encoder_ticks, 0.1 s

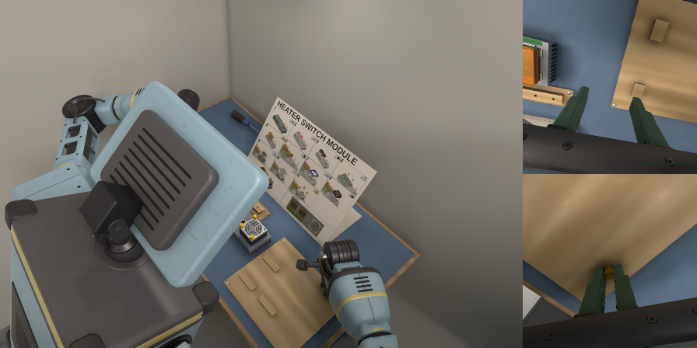R joints 116 44 -101 103 -92 79 -89, 504 -219 16, 1 0 -100, 53 85 1, 13. L joints 113 68 -78 114 93 -99 45, 445 354 127, 1 -1 -100, 2 100 -1, 55. Torso joints 416. Base. Camera 90 -377 973, 43 48 -76, 77 -64 4
3373,2550,899,3218,1000,2951,1031,13,3335,2827,1165,3344,3108,921,2556,55,416,0,0,2048

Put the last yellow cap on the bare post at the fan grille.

3373,2550,899,3218,1000,2951,1031,0,3335,2827,1165,3344,3108,921,2556,55,416,0,0,2048
